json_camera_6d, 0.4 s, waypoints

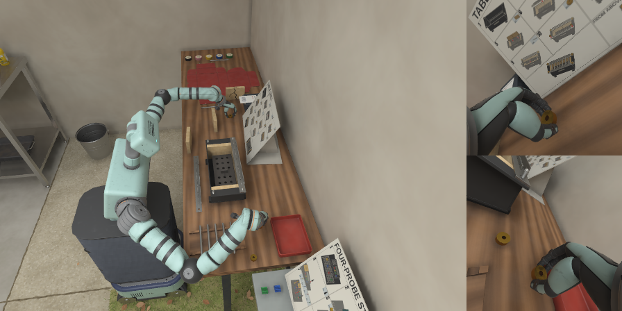R 115 303 1266, 0 70 71, 66 -54 53, 20, tips 13 23 104, 20 56 106, 5 55 105. L -19 -247 1816, 0 70 72, -95 22 -22, 21, tips 13 -23 104, 20 -56 105, 6 -56 105. Base. Camera 2026, 0 -70 -72
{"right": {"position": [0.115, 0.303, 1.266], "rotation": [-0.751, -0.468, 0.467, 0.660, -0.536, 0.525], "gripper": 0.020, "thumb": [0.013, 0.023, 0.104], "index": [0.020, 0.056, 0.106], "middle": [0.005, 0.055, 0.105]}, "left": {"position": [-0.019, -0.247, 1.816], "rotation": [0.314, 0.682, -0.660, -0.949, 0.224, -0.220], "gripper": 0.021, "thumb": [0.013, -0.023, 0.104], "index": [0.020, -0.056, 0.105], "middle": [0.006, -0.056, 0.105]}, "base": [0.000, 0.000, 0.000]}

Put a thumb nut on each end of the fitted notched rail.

{"right": {"position": [0.081, 0.205, 1.262], "rotation": [-0.900, -0.313, 0.305, 0.437, -0.641, 0.631], "gripper": 0.006, "thumb": [0.014, 0.033, 0.102], "index": [0.019, 0.051, 0.104], "middle": [0.005, 0.051, 0.104]}, "left": {"position": [-0.014, -0.216, 1.722], "rotation": [0.589, 0.577, -0.566, -0.808, 0.417, -0.416], "gripper": 0.006, "thumb": [0.014, -0.032, 0.102], "index": [0.020, -0.052, 0.104], "middle": [0.005, -0.050, 0.103]}, "base": [0.000, 0.000, 0.000]}
